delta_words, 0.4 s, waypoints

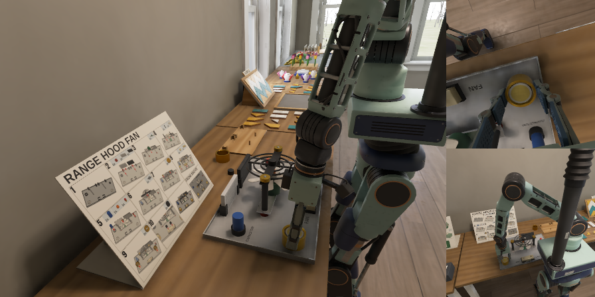R 152 492 526, -10 99 4, -36 0 -93, 56. Base. Camera 535, -2 44 90, 100 5 0

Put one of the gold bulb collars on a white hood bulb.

R up 7 tipright 1 open 11 B500500500
